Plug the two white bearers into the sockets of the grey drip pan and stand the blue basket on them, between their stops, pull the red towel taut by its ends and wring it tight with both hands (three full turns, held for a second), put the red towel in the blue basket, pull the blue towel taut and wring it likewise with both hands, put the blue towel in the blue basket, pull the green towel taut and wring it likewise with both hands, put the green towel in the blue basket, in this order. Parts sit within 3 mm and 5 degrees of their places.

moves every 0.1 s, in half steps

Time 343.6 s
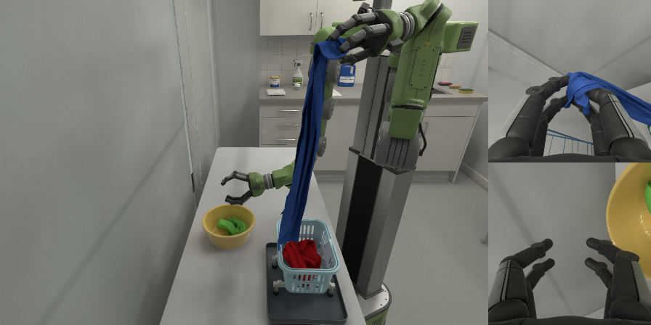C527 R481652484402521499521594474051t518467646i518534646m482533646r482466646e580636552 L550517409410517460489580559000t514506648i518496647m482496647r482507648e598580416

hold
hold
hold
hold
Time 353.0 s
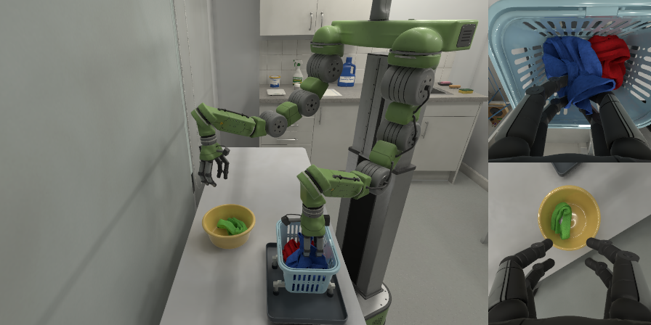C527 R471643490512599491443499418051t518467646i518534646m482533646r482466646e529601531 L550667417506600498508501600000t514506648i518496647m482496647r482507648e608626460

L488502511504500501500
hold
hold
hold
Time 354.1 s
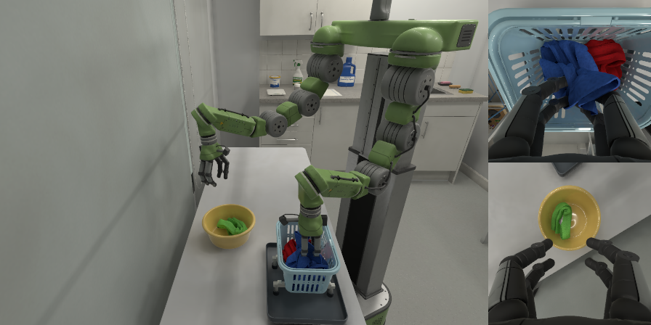C527 R471643490512599491443499418051t518467646i518534646m482533646r482466646e529601531 L549667418506600500508500600007t517514646i518491645m482491645r482511646e607626460

Lt502533500i500461501m500461501r500537500
Lt501514499i500483499m500483499r500517499
Lt500502500i500496500m500496500r500504500
hold
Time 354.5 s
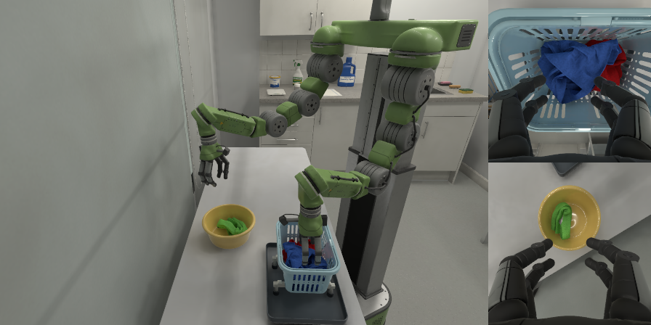C527 R471643490512599491443499418051t518467646i518534646m482533646r482466646e529601531 L549667418506600500508500600073t518545646i518456646m482455646r482544646e607626460

hold
L502494501499500502500
L500474500493502508500
L498448499484502516500
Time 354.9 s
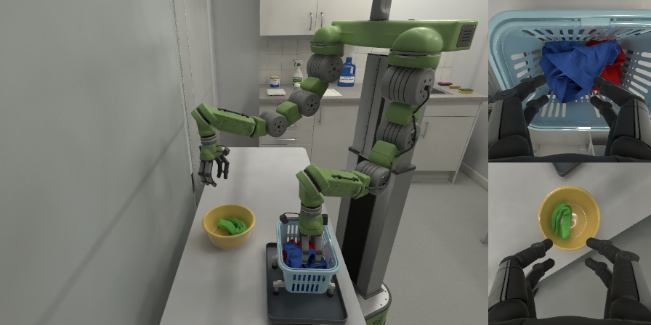C527 R471643490512599491443499418051t518467646i518534646m482533646r482466646e529601531 L549665417503600498508502600071t518543646i518457647m482457646r482543646e608626460

L500422500480500521500
L501406503477500524500
L504398506476500526500
L506400506478500526500
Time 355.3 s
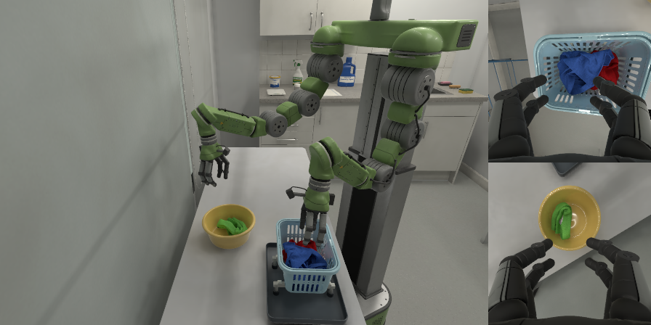C527 R471643490512599491443499418051t518467646i518534646m482533646r482466646e529601531 L548649417488598483507518598071t518543646i518457647m482457646r482543646e613626464

L506416506481500523500
L507436504486500516500
L506464502493500508500
hold
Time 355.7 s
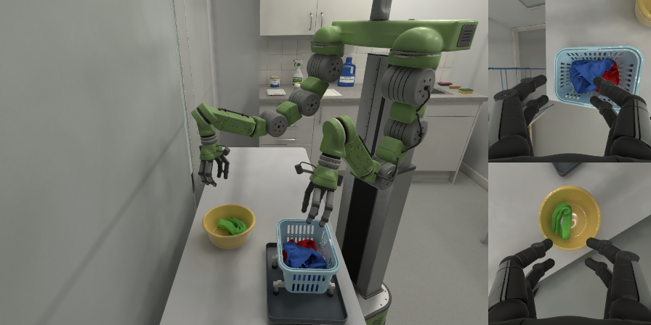C527 R471642490512599491443499418051t518467646i518534646m482533646r482466646e529601531 L549632418473592471503531595071t518543646i518457647m482457646r482543646e615625466

hold
hold
R506510500501504498500t500503500i500498500m500498500r500502500
R511526498501508498500t500504500i500495500m500495500r500505500
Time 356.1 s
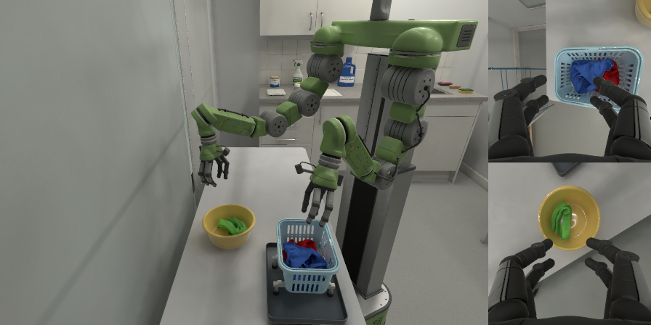C527 R471643490512599491442500418051t518467646i518534646m482533646r482466646e529601531 L549632417474592471503530595071t518543646i518457647m482457646r482543646e615625466

R516546495504512499500t500515496i500479495m500479495r500521495 L501498503
R522560493506516500500t500501500i500499500m500499500r500501500
R525572489506514502500i500503501m500503501r500498501
R525578489507510504500
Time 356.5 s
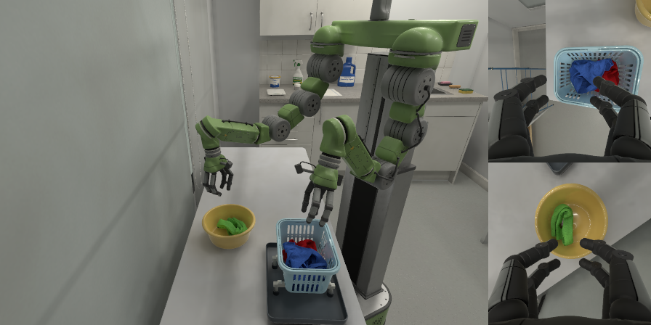C527 R475656488512599494434503425038t518473646i518526646m482526646r482474645e533607531 L549632418474592471503530595071t518543646i518457647m482457646r482543646e615625466

R522578491506506508500i500504501r500496501
R522576491505502510500
R522574493504498512500
R519570494504494512500
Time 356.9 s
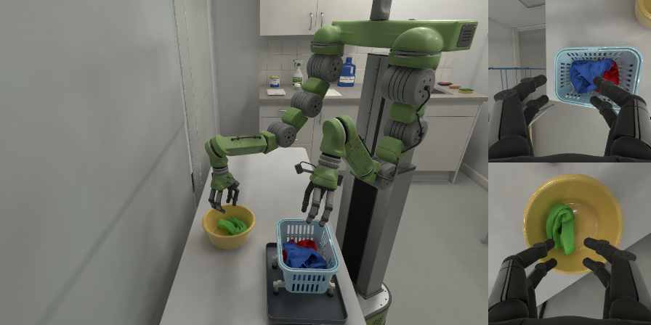C527 R479673486506600498432502426044t518470646i518530647m482530647r482470646e540614531 L549632418474592472503530595071t518543646i518457647m482457646r482543646e615625466

R514552496503494510500
R511536498502496507500
R506516500
R504504501499498502500
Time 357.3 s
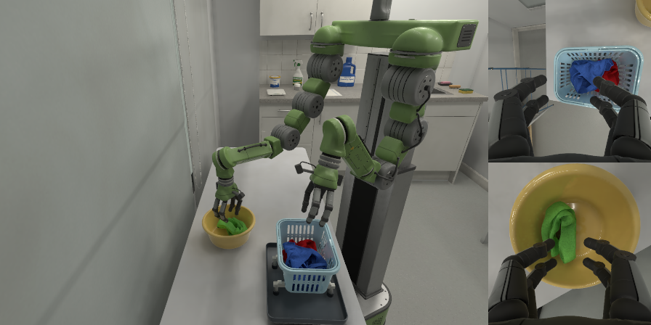C527 R481681485501600500435501424044t518470646i518530647m482530647r482470646e543617531 L549632418474592472503530595071t518543646i518457647m482457646r482543646e615625466

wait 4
R502498501
hold
hold
R495510509t500497500i500503500m500503500r500497500
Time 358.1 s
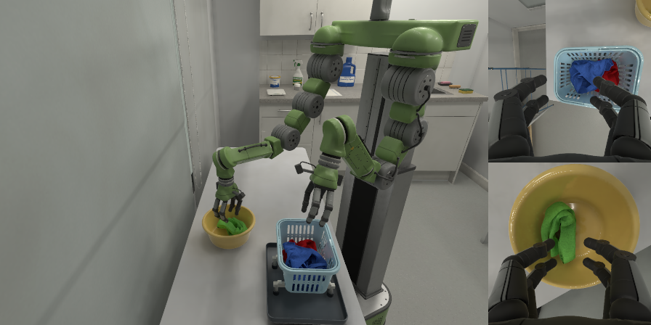C527 R481682485500600500435500424044t518470646i518530647m482530647r482470646e543617531 L549632418474592472503530595071t518543646i518457647m482457646r482543646e615625466

R488524517
R486538523499498502500i500502500
R488544521m500501500r500499500
R493544514
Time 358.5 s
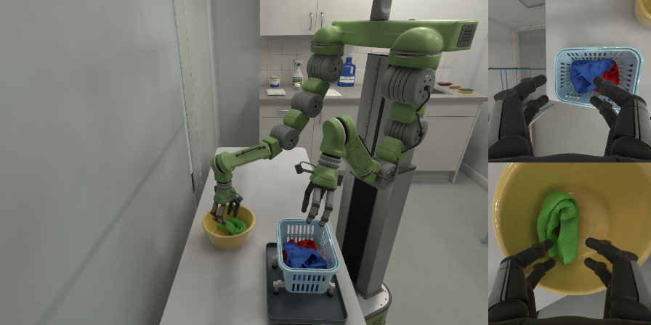C527 R479689488500600500436500423049t518468646i518532647m482532647r482468646e542617532 L549632418474592472503530595071t518543646i518457647m482457646r482543646e615625466

R496534507
R501526504
R503518503
R502510501
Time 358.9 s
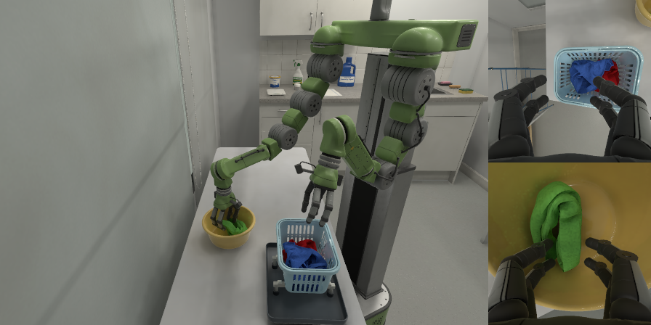C527 R478696489500600500436500423049t518468646i518532647m482532646r482468646e541616532 L549632418474592472503530595071t518543646i518457647m482457646r482543646e615625466

hold
hold
hold
R504498499t500505500i500495500m500495500r500505500
R507498498
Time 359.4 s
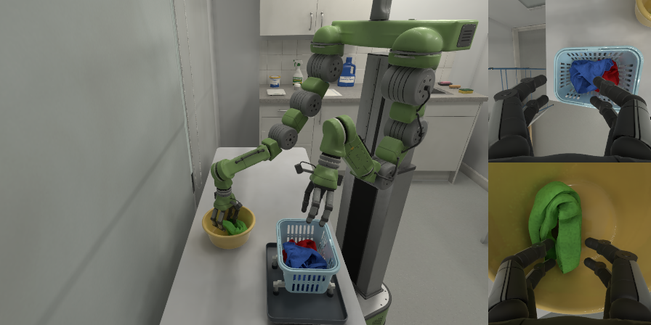C527 R478696489500600500436499423045t518470646i518530647m482531647r482469646e541616532 L549632418474592472503530595071t518543646i518457647m482457646r482543646e615625466

R507498498i500495500m500495500
R505498498t500505500i500495500m500495500r500505500
Rt500505500i500495500m500495500r500505500
Ri500495500m500495500
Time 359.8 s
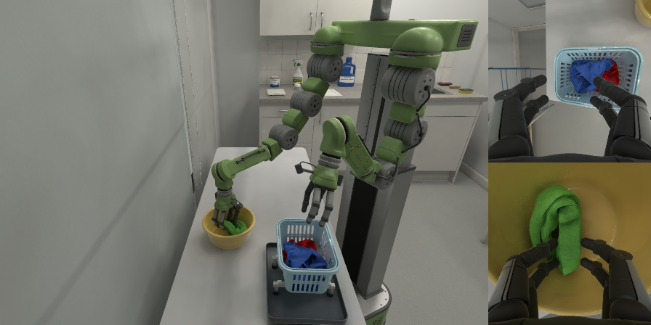C527 R479696488500600500436499423033t518476646i518524647m482525646r482475646e541616532 L549632418474592472503530595071t518543646i518457647m482457646r482543646e615625466

Rt500505500i500495500m500495500r500505500
Rt500505500i500495500m500495500r500504500
Ri500495500m500495500r500504500
Rt500505500i500495500m500495500r500504500
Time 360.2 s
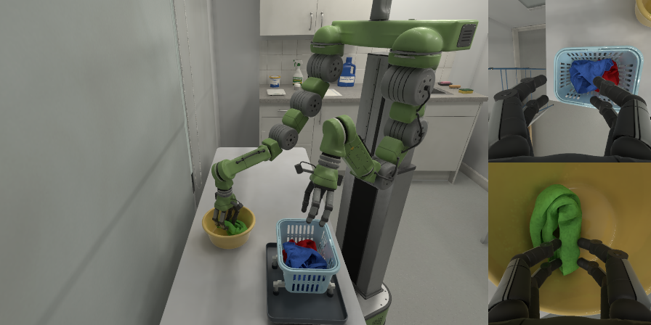C527 R479696488500600500436499423022t518481646i518519647m482519647r482480646e541616532 L549632418474592472503530595071t518543646i518457647m482457646r482543646e615625466

Rt500505500i500495500m500495500r500504500
Ri500495500m500495500r500504500
Rt500505500i500495500m500495500r500504500
Rt500505500i500495500m500495500r500505500
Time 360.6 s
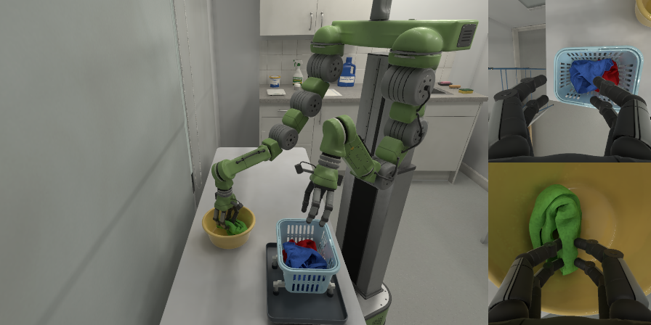C527 R479696488500600500436499423013t518486646i518514647m482514647r482484646e541616532 L549632418474592472503530595071t518543646i518457647m482457646r482543646e615625466

Rt500505500i500495500m500495500
R502496501t500505500i500495500m500495500r500505500
R504486501t500505500i500494500m500495500r500505500
R503474503t500506500i500493499m500495500r500505500
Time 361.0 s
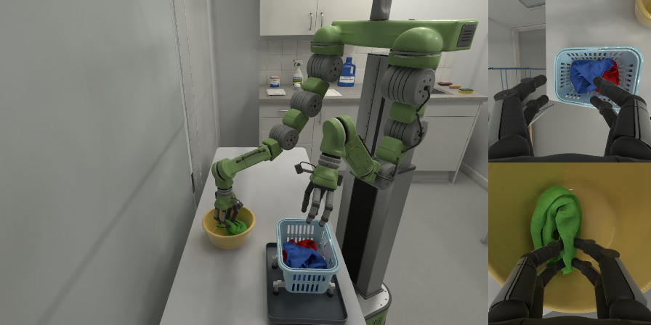C527 R479694488500600500436499423005t518491647i518511648m482509647r482489647e541616532 L549632418474592472503530595071t518543646i518457647m482457646r482543646e615625466

R501458503t500506499i500492499m500494500r500505500
R502444501i500494499m500494500r500505500
R503426499t500502498i500496498m500493499r500506499
R503416497m500493499r500508499
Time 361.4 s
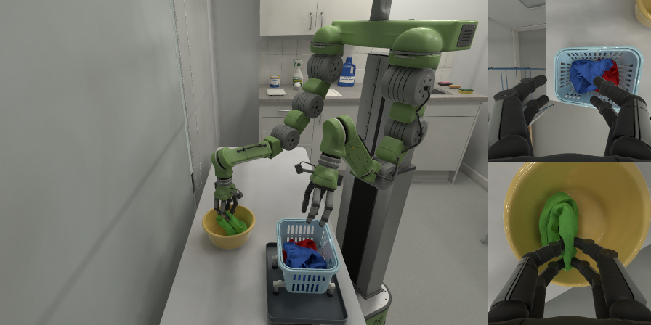C527 R479681488499600499436499423004t518491648i518511649m482507649r482490648e543617533 L549632418474592472503530595071t518543646i518457647m482457646r482543646e615625466

R504410493m500495498r500506499
R506412489t500517492i500474487m500475486r500524487
R506422487t500531482i500457471m500458468r500541470
R505434487t500539471i500447453m500448450r500551452
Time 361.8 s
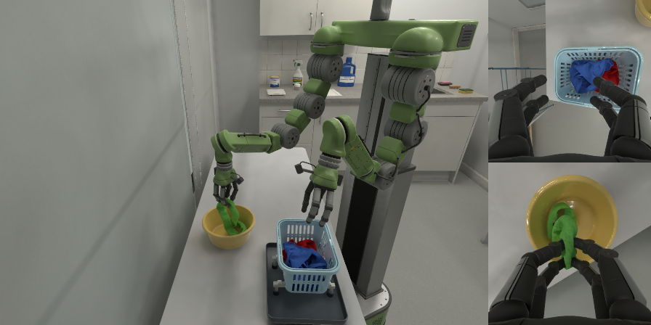C527 R480664485499600499436499423002t518493647i518510648m482506648r482491648e542615531 L549632418474592472503530595071t518543646i518457647m482457646r482543646e615625466

R504452489r500551453
R504468493r500551454e493492489
R503482497m500449452e494496494
Re497498497
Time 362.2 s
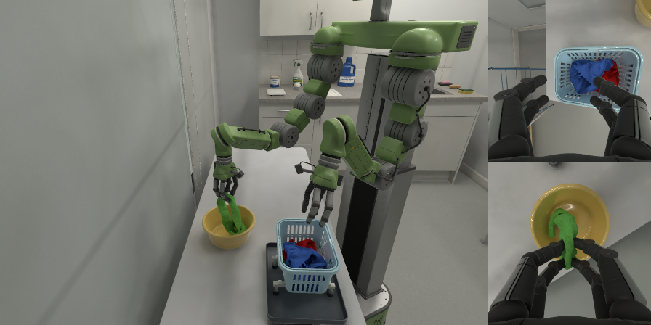C527 R480658484499600499436499423001t518493646i518510648m482506648r482491648e541613530 L549632418474592472503530595071t518543646i518457647m482457646r482543646e615625466

hold
hold
hold
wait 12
R500492500497510501500 L501498498489512494500t500502500i500498500m500498500r500502500
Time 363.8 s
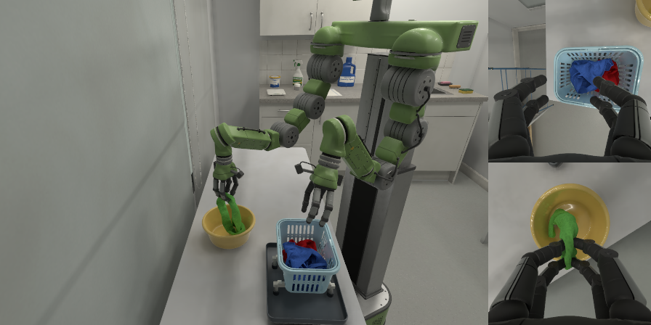C527 R480658484500600499435499424001t518493646i518510648m482506648r482491648e541613529 L549632417474592471504531595071t518543646i518457647m482457646r482543646e615625466

R497486497494522504500 L498500493479528488500
R493476496487540506500 L496500486463546479500e507504511
R492466493483556507500t501537472e505504510 L493500478449562470500e516504516
R491454490475572504500e506508513 L491502476440570460500
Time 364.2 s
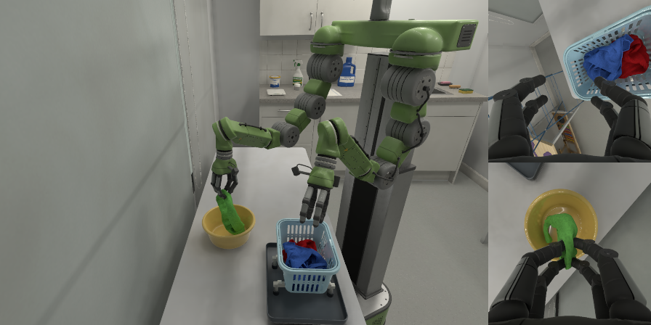C527 R478653482494599490414490450001t517493646i518510648m482506648r482491648e542613531 L548633413476585453545552573074t518545646i518455647m482455646r482545646e617626468

R489444490467586504500e509508516 L489502475435572455500
R491436490462594500500e510506520 L489500477435570450500
R493432489458598494500e512506519 L488502479434568446500
R496430492454598486500i500448454e510508520 L488504481433566443500
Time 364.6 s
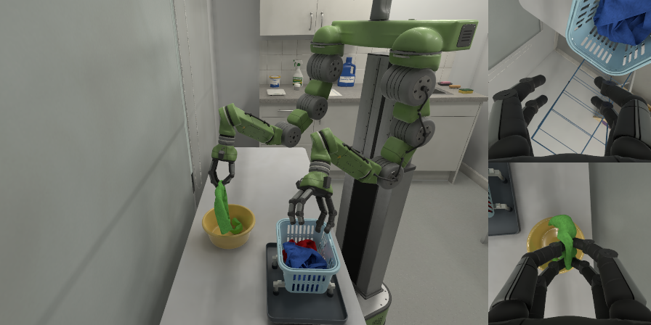C527 R476641479483595473402485511000t517493646i518510647m482506648r482491648e545615535 L545633408476569432585550520074t518545646i518455647m482455646r482545646e624628472

R500426494450596481500 L486502485430562440500
R502420494445590477500 L489498490428558437500
R503414497442586472500 L489496494429554435500
R506406500441580469500 L488496498430550434500
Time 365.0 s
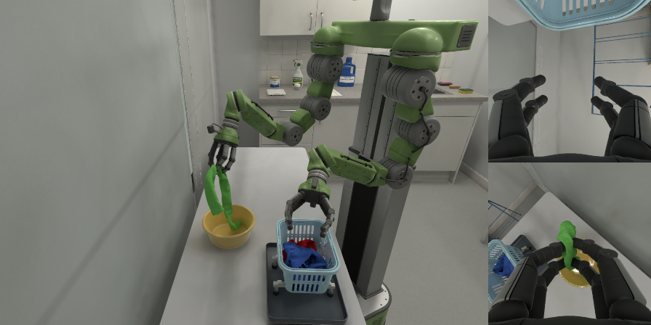C527 R476621477471582450437524574000t517494646i518509647m482506648r482491648e547616540 L541632404466538414591492460074t518545646i518455647m482455646r482545646e634630475

R508400501441570474500 L489494502429544431500
R509396503448554484500 L489492507425540430500
R513394506457538496500 L490494511425536428500
R513394511465526505500e504502506 L490496516425532428500e520496505
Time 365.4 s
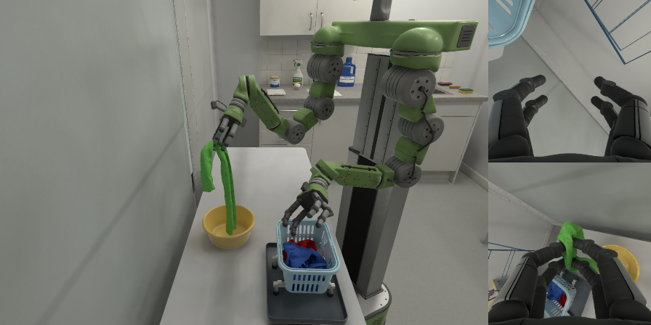C527 R477598478457564436469556577000t516494646i518509647m482506648r482491648e550615543 L538630406454512412556427461074t518545646i518455647m482455646r482545646e642630476

R514396513468518512500 L490494518423528427500
R516402514473512518500 L488496521422524427500
R516406516475510519500 L489498526421520428500
R516420516478508516500 L490500530419516428500
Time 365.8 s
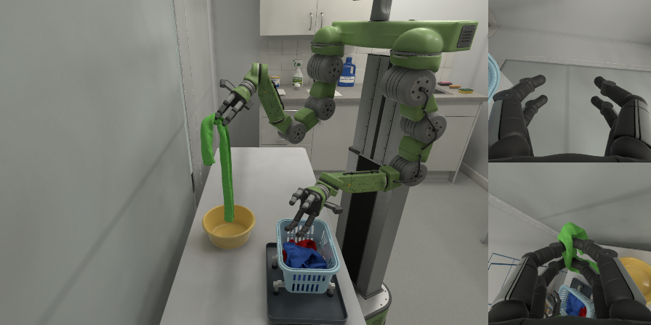C527 R480580480445546430468566569000t516494646i518509647m482506648r482491648e551615544 L535629410442494419510400501074t518545646i518455647m482455646r482545646e647629478

R514436513483506513500 L489498532419512428500
R512454508488504511500 L489498532416508431500
R508470507491502508500 L488498534415506433500
R505484504 L486498535413504434500
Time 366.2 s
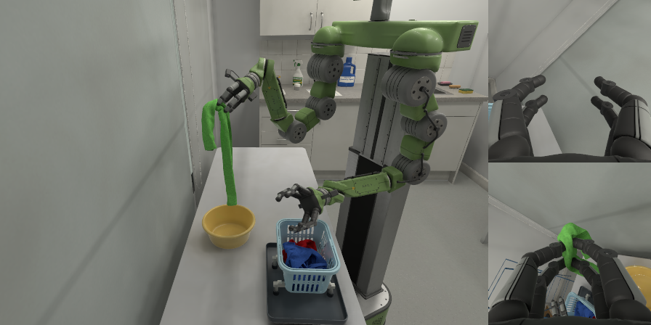C527 R482568482440534428465570563000t516494646i518509647m482506648r482491648e552614545 L532628418428480433459435564074t518545646i518455647m482455646r482545646e650628479

L485496537411502438500
R502498501498500499500 L487496538411500440500
L487496538408498441500
L485494537405496444500
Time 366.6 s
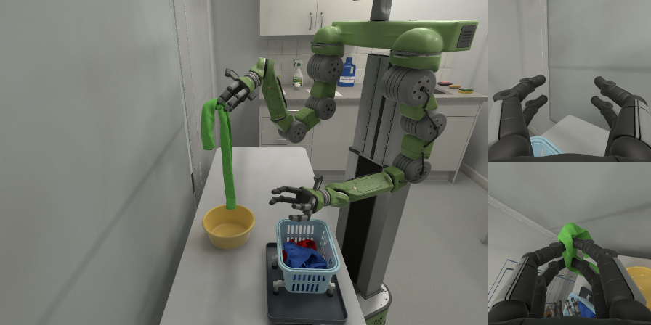C527 R482568482440534428465570562000t516494646i518509647m482506648r482491648e552614545 L529628425419475446445500583074t518545646i518455647m482455646r482545646e652628480

L485496537404494448500
L485498537402494452500
L485498537402492454500
L485498537401492455500
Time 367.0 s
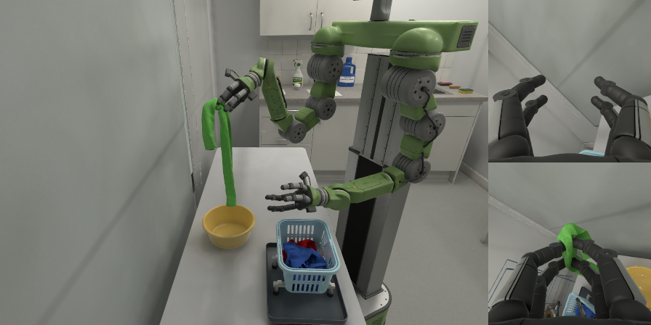C527 R482568482440534428465570562000t516494646i518509647m482506648r482491648e552614545 L525628434411474462458579545074t518545646i518455647m482455646r482545646e652628481

L485498537398492459500
L485500537397492461500
L485500537398492465500
L485502537397492467500
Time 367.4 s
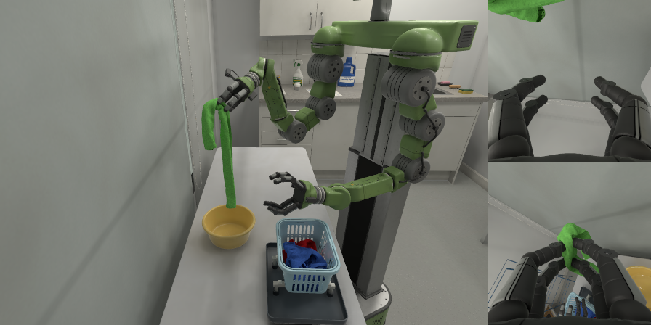C527 R482568482440534428465570562000t516494646i518509647m482506648r482491648e552614545 L521628442406476476483595473074t518545646i518455647m482455646r482545646e652628482

L485502537395492468500
L485504537393492472500
L488506536395494474500
L488506536394494476500
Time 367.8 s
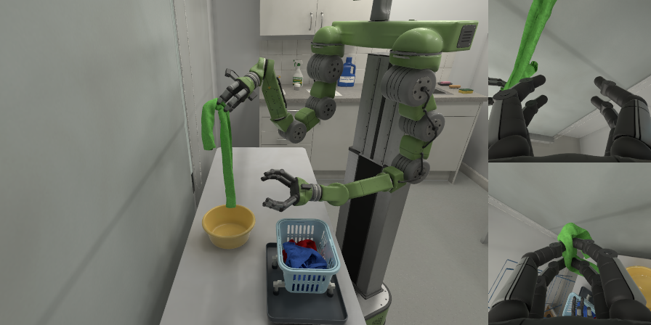C527 R482568482440534428465570562000t516494646i518509647m482506648r482491648e552614545 L518629449403482487503548412074t518545646i518455647m482455646r482545646e651629481

L488506536393494478500
L488510534392496482500
L488512534392498482500
L490514535391498484500
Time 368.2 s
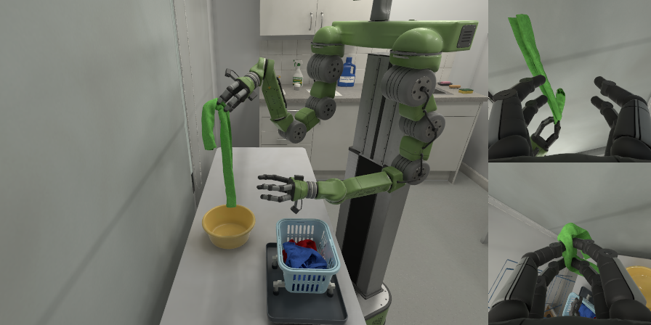C527 R482568482440534428465570562000t516494646i518509647m482506648r482491648e552614545 L515631456401487495508479403074t518545646i518455647m482455646r482545646e651629480

L491514533391500486500
L491516531392502488500
L491518533391502490500
L491518533391504492500
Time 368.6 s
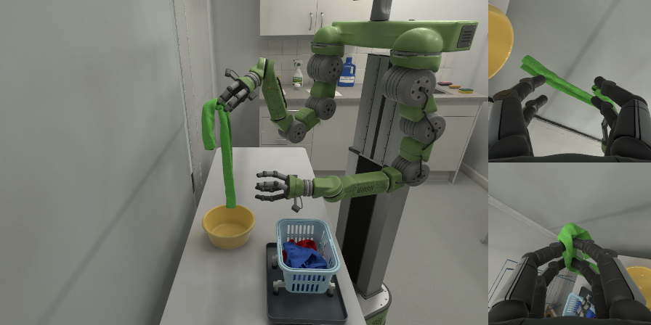C527 R482568482440534428465570562000t516494646i518509647m482506648r482491648e552614545 L512636464400496503502410457074t518545646i518455647m482455646r482545646e650629478

L493520532391506492500
L494520530391506492500
L495522528392508495500
L495522528391510496500
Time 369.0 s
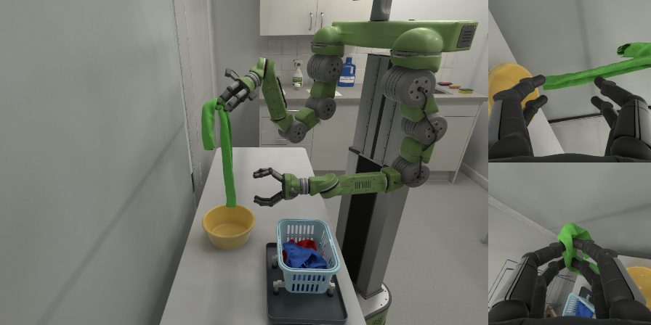C527 R482568482440534428465570562000t516494646i518509647m482506648r482491647e552614545 L510641470400505507498407536074t518545646i518455647m482455646r482545646e649629476

L495522528391512498500
L495520526391514498500
L495520526392514499500
L496520524398514501500
